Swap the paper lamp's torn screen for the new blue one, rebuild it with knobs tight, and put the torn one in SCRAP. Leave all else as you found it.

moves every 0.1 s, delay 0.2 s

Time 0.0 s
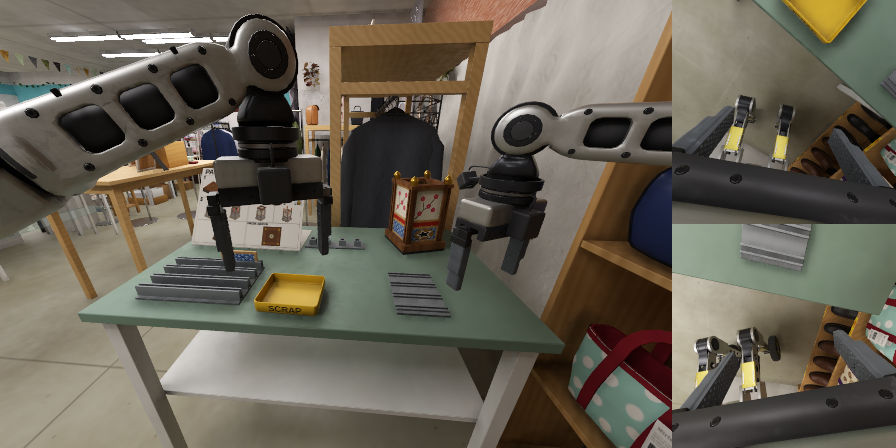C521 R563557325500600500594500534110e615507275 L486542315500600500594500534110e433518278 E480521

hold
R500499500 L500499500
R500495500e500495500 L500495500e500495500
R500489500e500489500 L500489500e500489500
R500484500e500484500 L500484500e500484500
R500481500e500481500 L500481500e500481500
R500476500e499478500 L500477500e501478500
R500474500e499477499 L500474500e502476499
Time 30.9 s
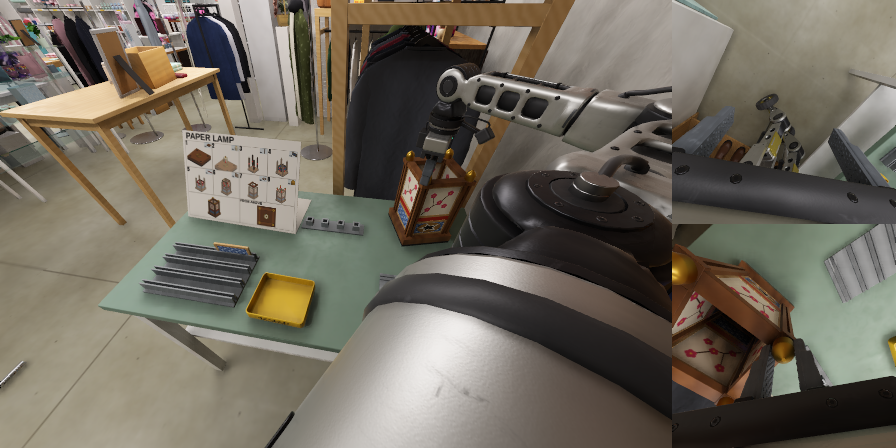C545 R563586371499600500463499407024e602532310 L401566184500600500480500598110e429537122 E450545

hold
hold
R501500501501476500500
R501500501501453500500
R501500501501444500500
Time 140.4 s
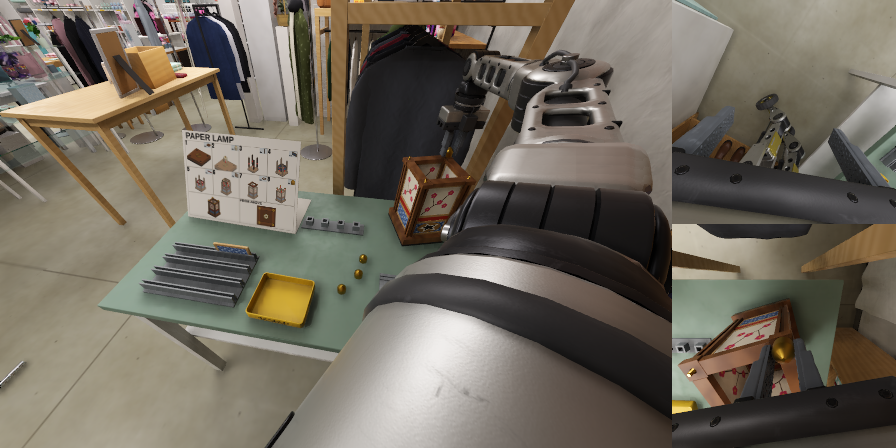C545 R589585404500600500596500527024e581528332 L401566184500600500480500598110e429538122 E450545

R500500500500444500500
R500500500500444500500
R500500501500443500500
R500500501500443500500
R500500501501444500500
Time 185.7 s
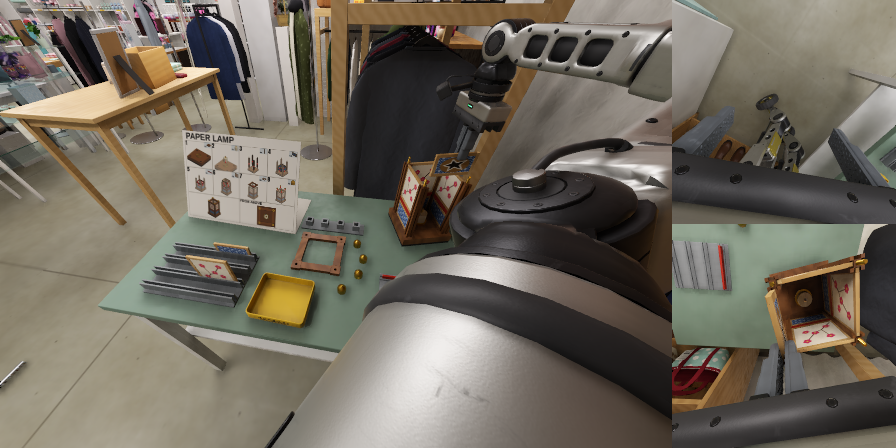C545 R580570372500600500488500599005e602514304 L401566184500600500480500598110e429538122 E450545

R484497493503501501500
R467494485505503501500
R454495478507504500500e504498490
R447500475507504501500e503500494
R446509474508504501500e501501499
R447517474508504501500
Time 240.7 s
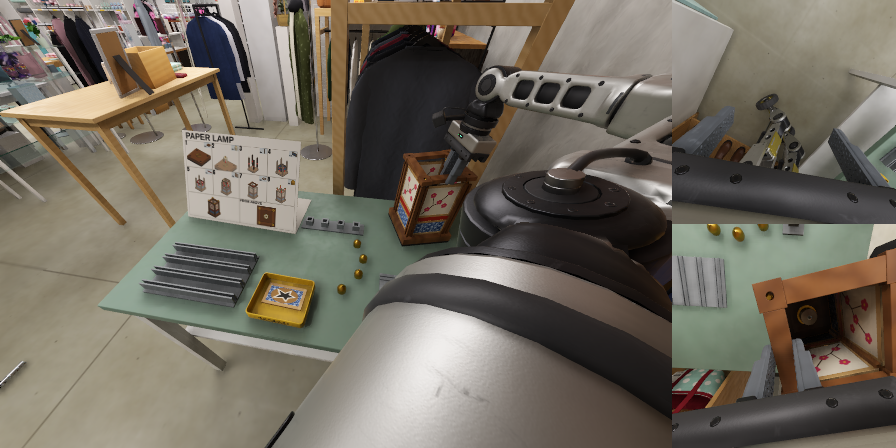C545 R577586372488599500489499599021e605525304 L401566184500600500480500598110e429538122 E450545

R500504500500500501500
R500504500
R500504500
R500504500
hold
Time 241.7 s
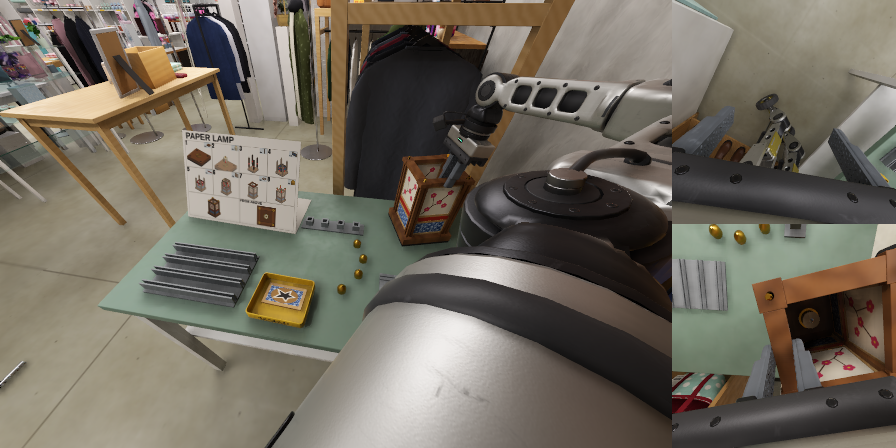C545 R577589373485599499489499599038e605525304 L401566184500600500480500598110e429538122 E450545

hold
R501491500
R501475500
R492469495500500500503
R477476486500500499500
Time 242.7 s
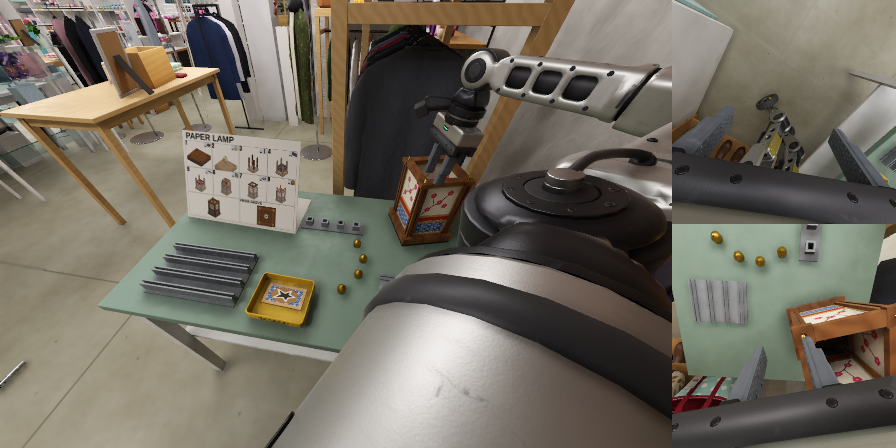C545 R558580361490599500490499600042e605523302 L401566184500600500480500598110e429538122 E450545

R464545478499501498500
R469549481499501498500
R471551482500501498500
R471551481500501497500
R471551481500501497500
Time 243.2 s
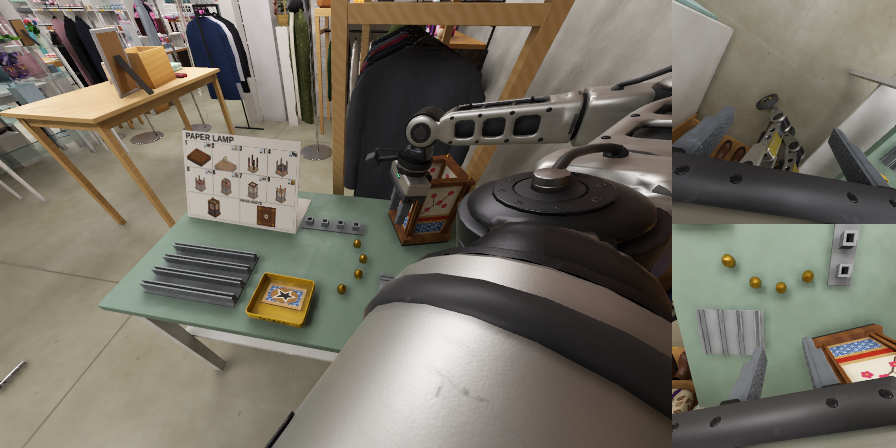C545 R539604349494600500492500600042e599525313 L401566184500600500480500598110e429538122 E450545

R471551482500501498500
R471550482500502498500
R475544484
R481533488501501499500
R488520493
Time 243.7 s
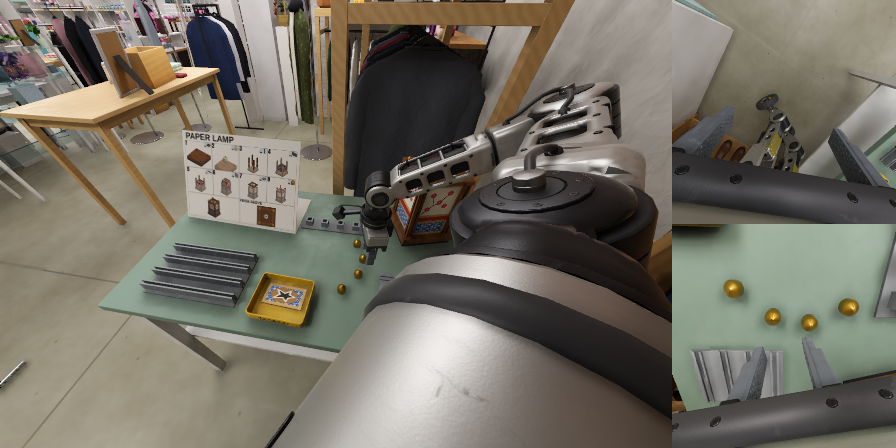C545 R523633339499600499495501600042e584536330 L401566184500600500480500598110e429538122 E450545

R495509497500500499500
hold
R500500500500500500500
R500499500
hold
R501505500
R501514501
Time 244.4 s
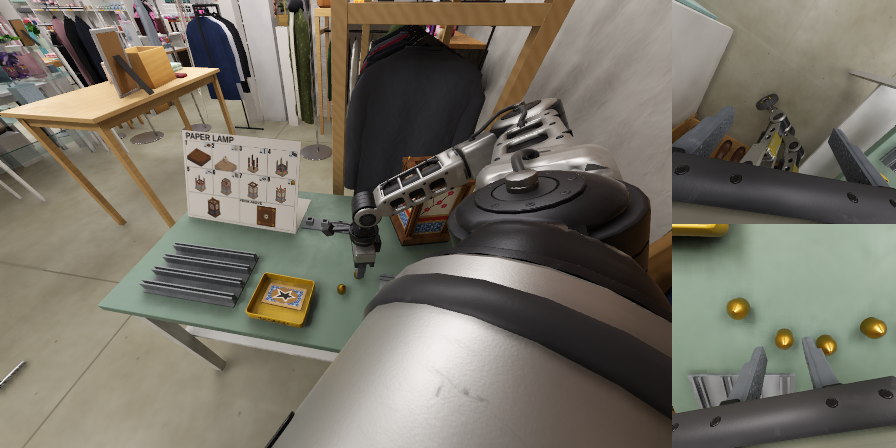C545 R521636338500600500495500600042e579540333 L401566184500600500480500598110e429538122 E450545

R501520500
R500520500
R500514500
hold
R500501500
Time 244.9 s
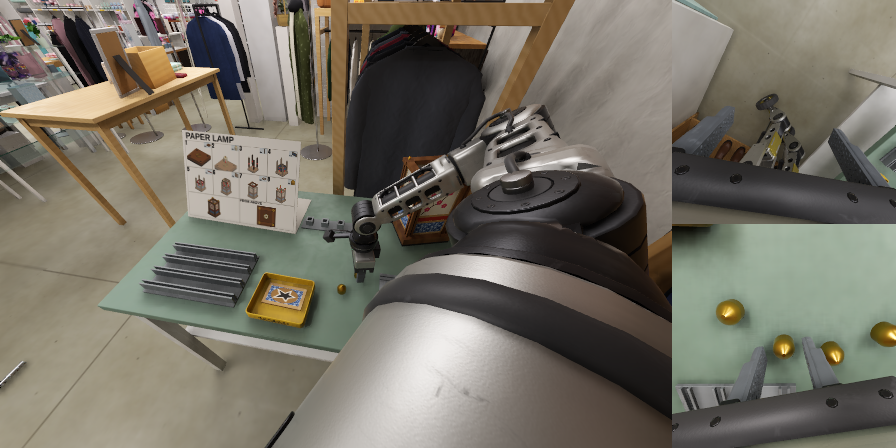C545 R521644338500600500495500600042e576543335 L401566184500600500480500598110e429538122 E450545

R500500500500500500460
R500500500500500500460
R500500500500500500473
hold
R500498500
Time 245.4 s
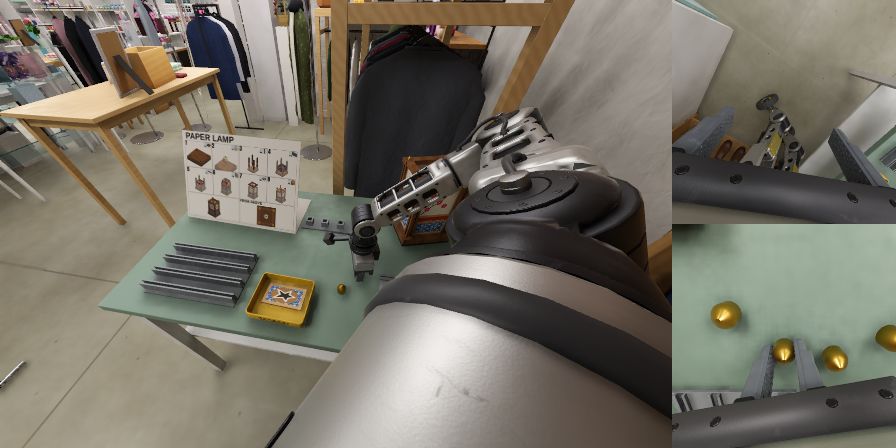C545 R521645338500600500495500600023e576543335 L401566184500600500480500598110e429538122 E450545

R500490500
R500481500
R500478500
R500482500
R500490500
hold
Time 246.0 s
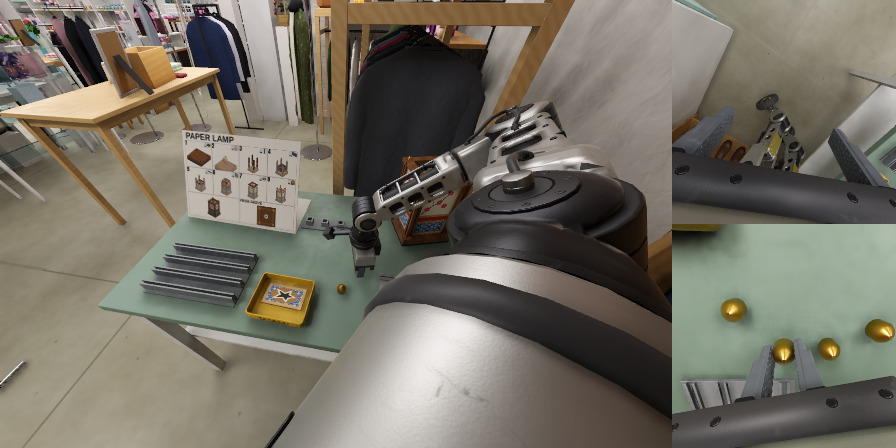C545 R521638338500600500495500600023e579540333 L401566184500600500480500598110e429538122 E450545

hold
hold
R509485505500494500500
R519469510500487500500
R526457513500482500500
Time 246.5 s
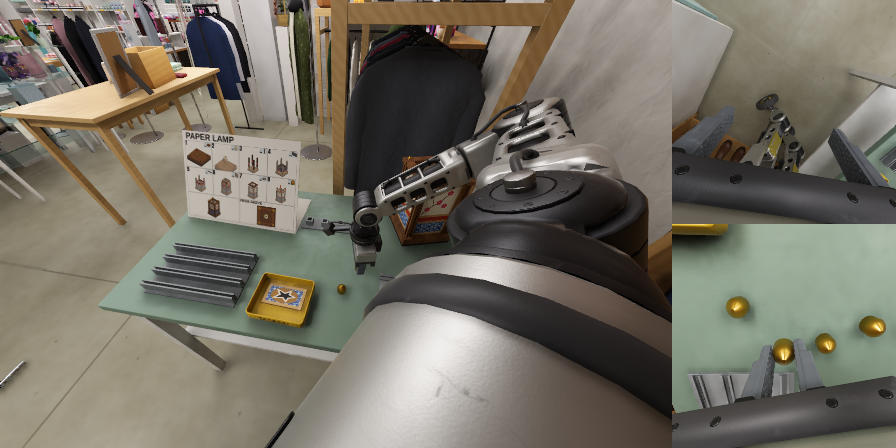C545 R523634339500600500492500600023e582538332 L401566184500600500480500598110e429538122 E450545

R529453515500479500500e532478471
R531451516500478500500e532481466
R532451516500478500500e526485467
R534452517500477499500e521488469
R534453518500476499500e518491471
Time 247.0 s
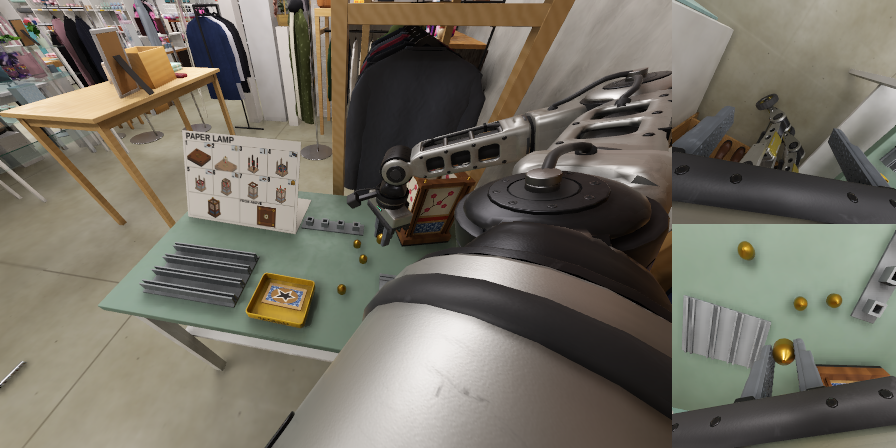C545 R538609347500600500456500590023e597527316 L401566184500600500480500598110e429538122 E450545

R535454518500475500500e515492473
R537456519500475500500e511495478
R541461521500475500500
R544466523500475499500
R548475525500475499500
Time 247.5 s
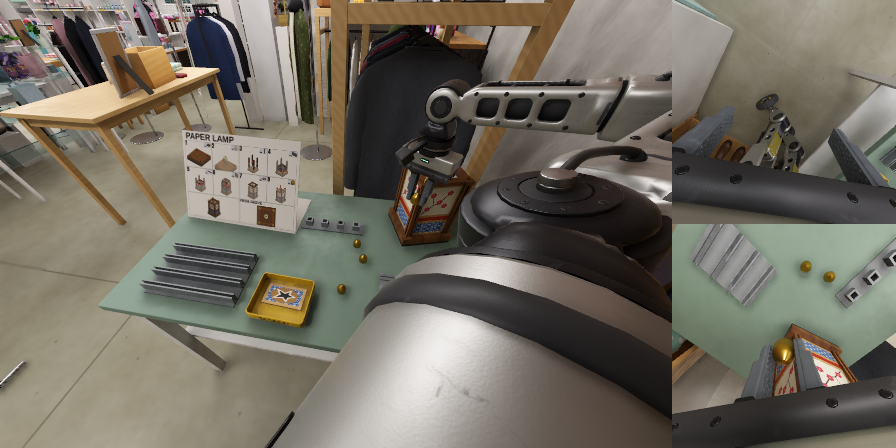C545 R558585356500600500421500561023e605523302 L401566184500600500480500598110e429538122 E450545

R551483527500475500500
R553488528500476500500
R551490527500478499500
R541493521501482499500
R529495515501487499500
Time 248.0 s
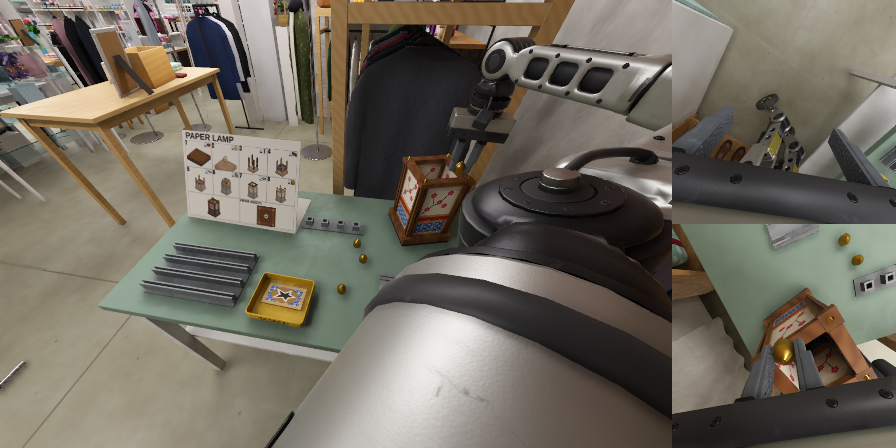C545 R585575370499600499402500522023e605522301 L401566184500600500480500598110e429538122 E450545

R515498508501493499500
R505500503500497499500
Re500504502
hold
R499500500
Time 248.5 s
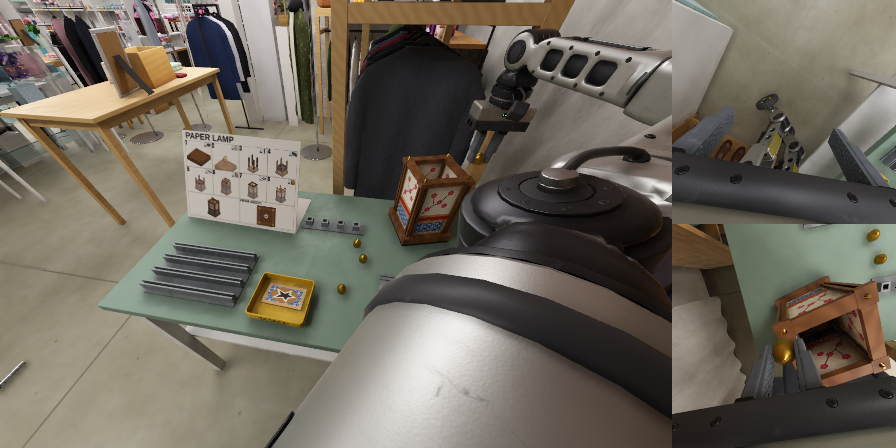C545 R593574374500600500400500509023e605523303 L401566184500600500480500598110e429538122 E450545

R499502500
R499510499
R500518498
R501519498
R500515499
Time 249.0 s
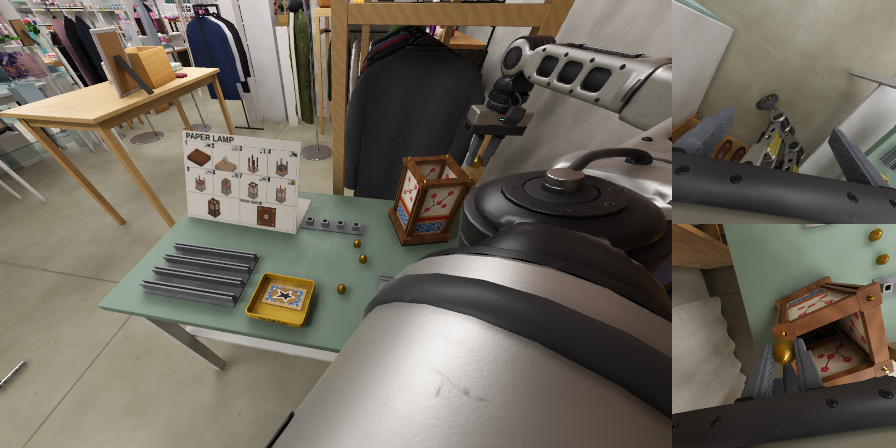C545 R593578374501600500400501509023e605524303 L401566184500600500480500598110e429538122 E450545

R500513499
R500511500
R500507500
hold
hold
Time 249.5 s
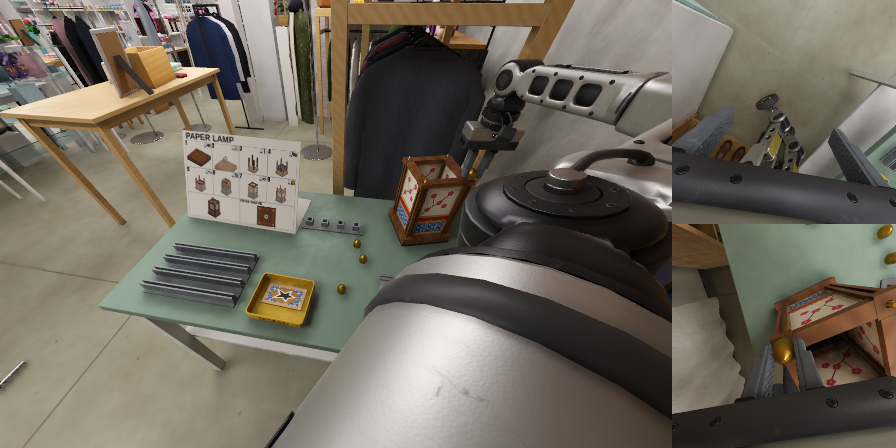C545 R593585374500600500400500509023e605525303 L401566184500600500480500598110e429538122 E450545

hold
R500500500
R500502500500504501500
R500502500500523501500
R499502500500543500500
R499502500500553500500
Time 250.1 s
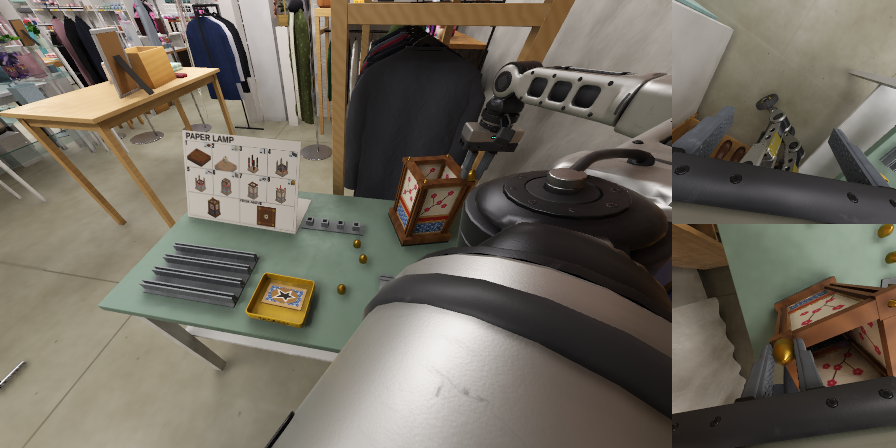C545 R593585374500600500401500516023e605525303 L401566184500600500480500598110e429538123 E450545

R500502500500555500500
R500502500500556501500e500500500
R500502500500556501500
R500502500500556500500
R500502500500556500500
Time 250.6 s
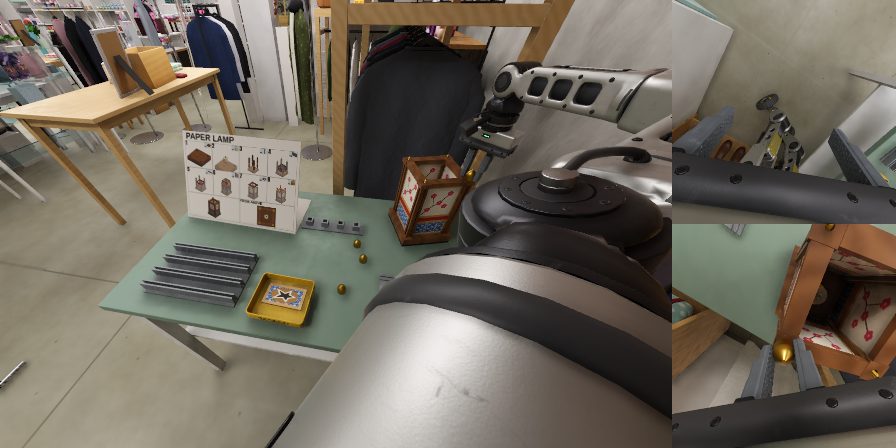C545 R593585374500600500457500590023e605523303 L401566184500600500480500598110e429538123 E450545

R500502500500556500500
R500502500500556500500
R500502500500556500500e500499500
R500502500500556500500
R500502500500556500500
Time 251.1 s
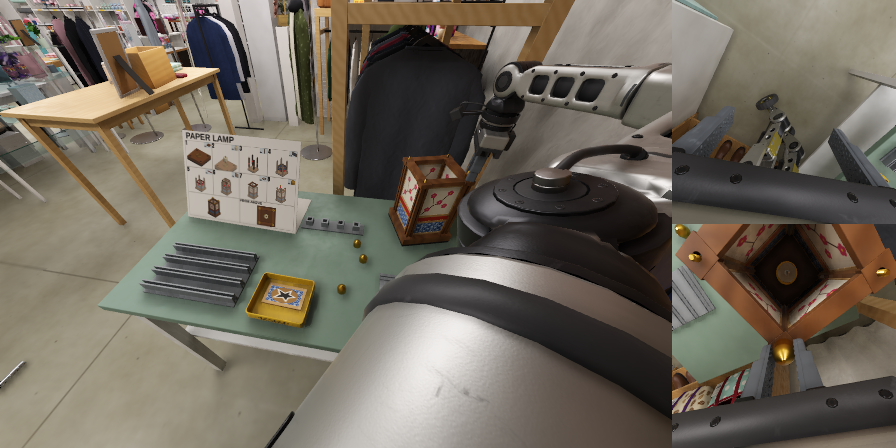C545 R593585374500600500555500584023e605521303 L401566184500600500480500598110e429538123 E450545

R500502500500556500500
R500502500500556501500
R500502500500556501500
R500502500499556501500
R500501500499555500500e499499501
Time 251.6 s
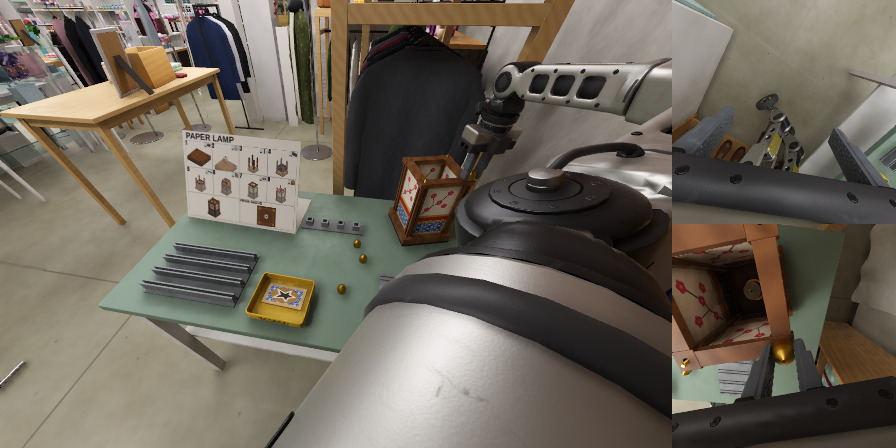C545 R593585374500600501600500496023e604519303 L401566184500600500480500598110e429538123 E450545

R500501500500555500500
R500501500500556500500
R500501500500556500500
R500501500500555500500
R500501500500555500500
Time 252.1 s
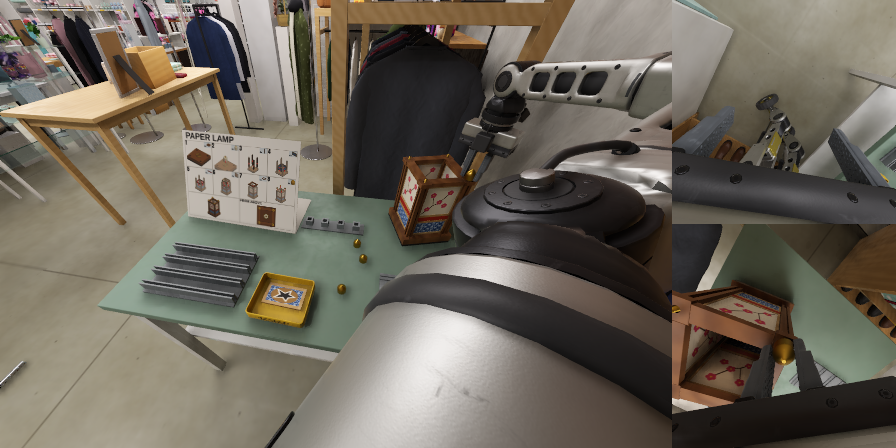C545 R593585374500600500549500413023e603516304 L401566184500600500480500598110e429538123 E450545

R500501500500556500500
R500501500500556500500
R500501500500555501500
R500501500500555501500e499497501
R500502500500551500514
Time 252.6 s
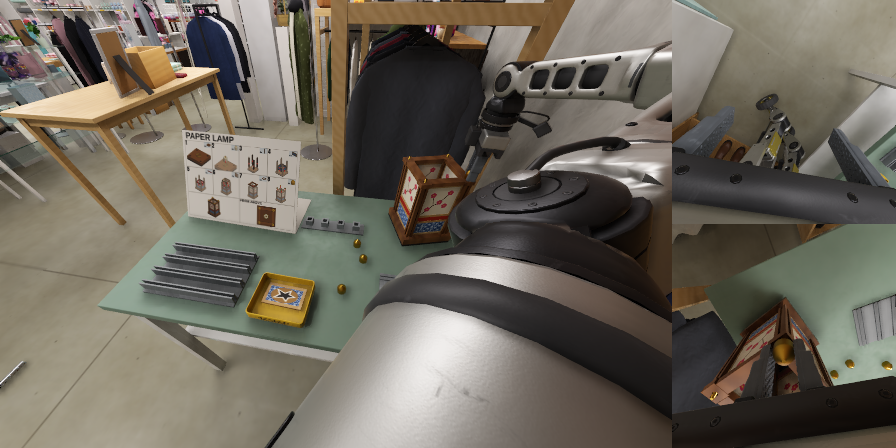C545 R593585374500600500450500413023e602513304 L401566184500600500480500598110e429538122 E450545

R500502500500533500510
hold
R500499500
hold
hold
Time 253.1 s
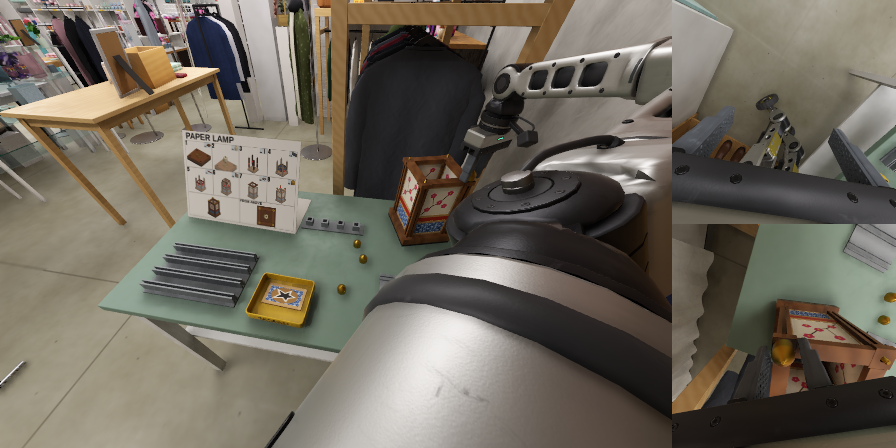C545 R593586373500600500410500456033e602512304 L401566184500600500480500598110e429538122 E450545

hold
R500500500500477500500
R500500500500454500500
R500500500499444500500
R500500500500443500500
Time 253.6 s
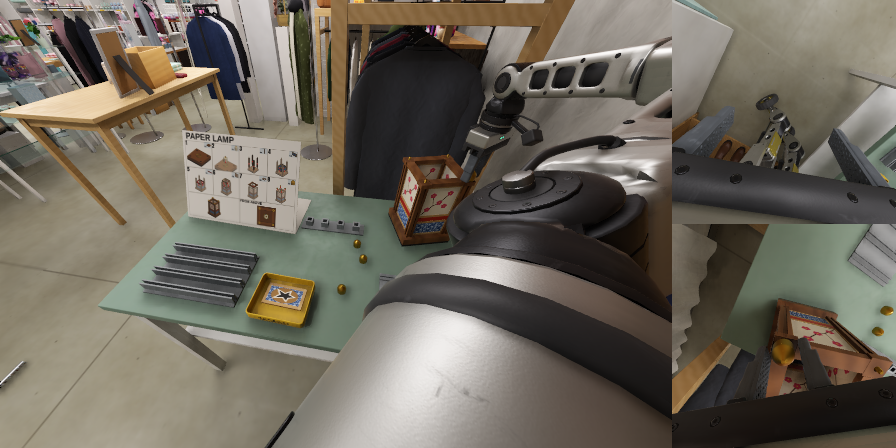C545 R593585373500600500429500429033e602513304 L401566184500600500480500598110e429538122 E450545

R500500500500443500500
R500500500500444500500
R500500500500444500500
R500500500500443500500
R500500500500443500500e502507500
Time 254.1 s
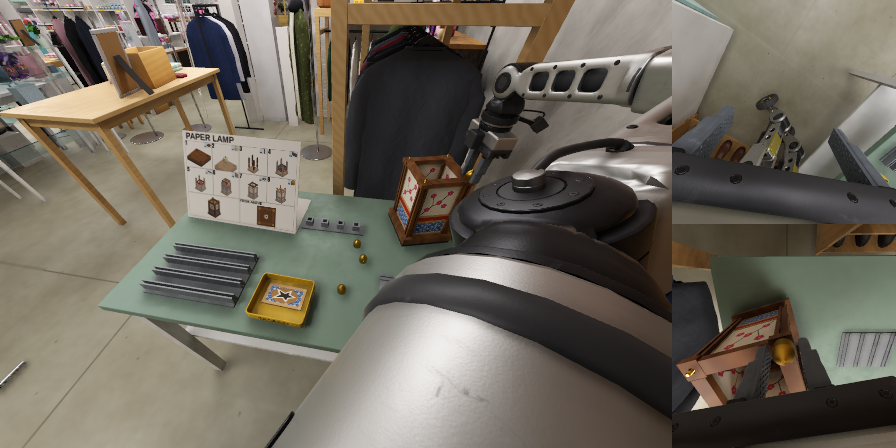C545 R593585373500600500526500403033e603516303 L401566184500600500480500598110e429538122 E450545

R500500500500444500500
R500500500500444500500
R500500500500443500500
R500500500500443500500
R500500500500444499500
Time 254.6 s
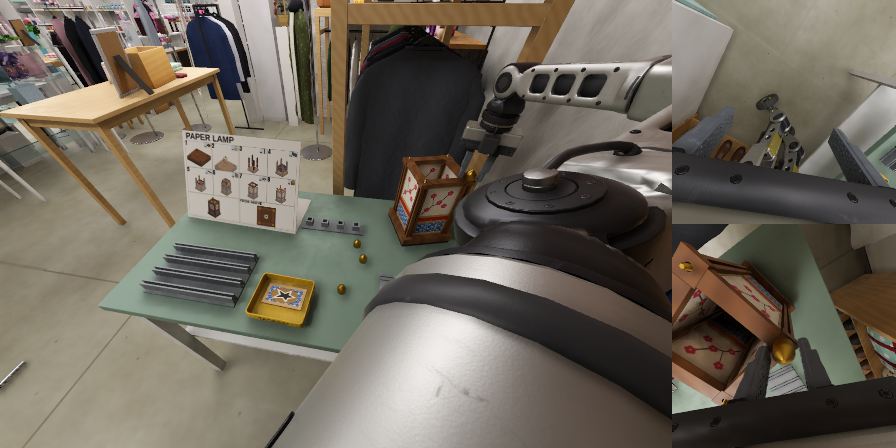C545 R593585373500600500597500474033e604519303 L401566184500600500480500598110e429538122 E450545

R500500500500444499500e501506501
R500500500500443500500
R500500500500443500500
R500500500500444500500
R500500500500444500500
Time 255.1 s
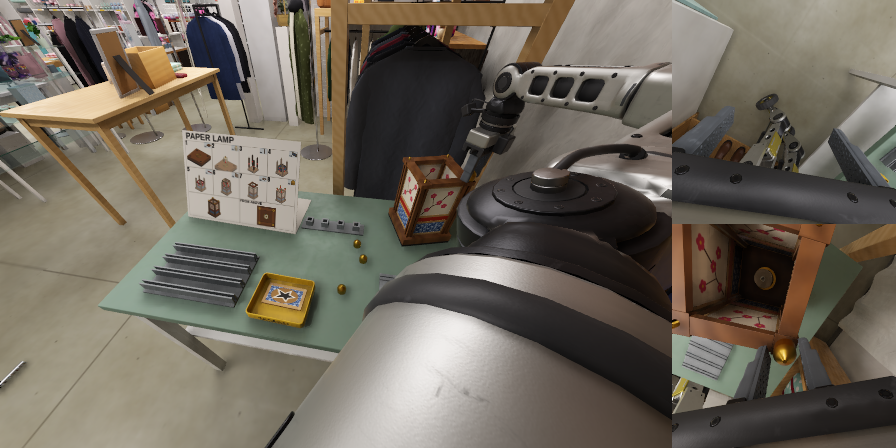C545 R593585373500600500570500571033e605521303 L401566184500600500480500598110e429538122 E450545

R500500500500444500500
R500500500500443500500
R500500500500447500467e501506500
R500500500500467500500
R500500500500488500500
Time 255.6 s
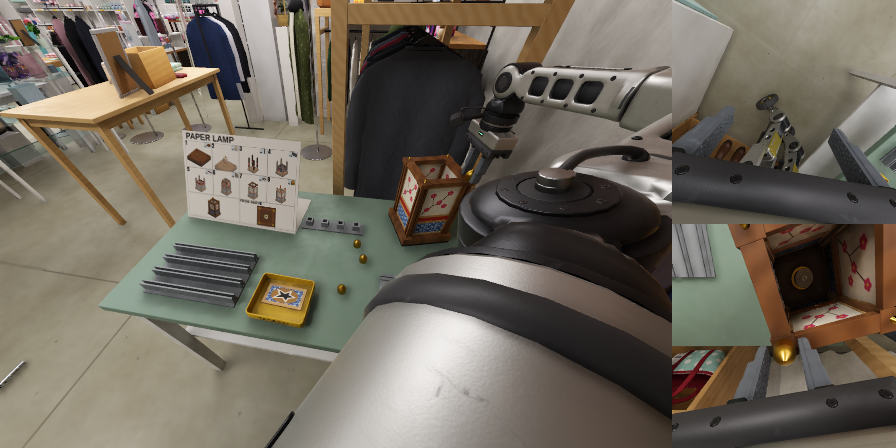C545 R593585373500600500476500597028e605523303 L401566184500600500480500598110e429538122 E450545

hold
R500500500500504500500
R500500500500523500500
R500500500500544500500
R500500500500555500500
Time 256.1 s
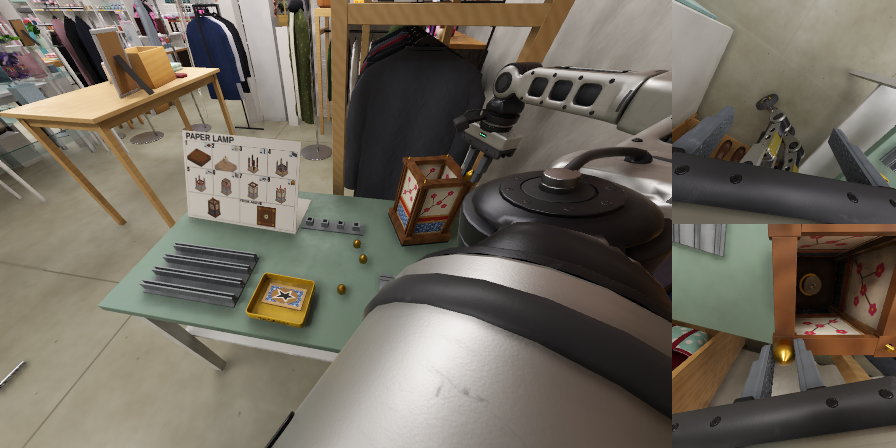C545 R593585373500600500479500598024e605523303 L401566184500600500480500598110e429538122 E450545

R500500500500557500500
R500500500500556500500
R500500500500556500500e500500500
R500500500500557500500
R500500500500557500500
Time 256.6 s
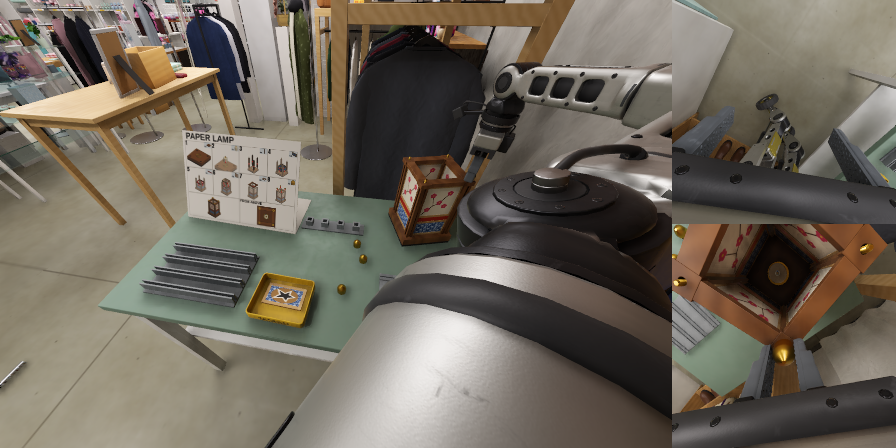C545 R593585374500600500573500569024e605521303 L401566184500600500480500598110e429538122 E450545

R500500500499557500500
R500500500499556500500
R500500500500556500500
R500500499500557500500
R500500499500557500500
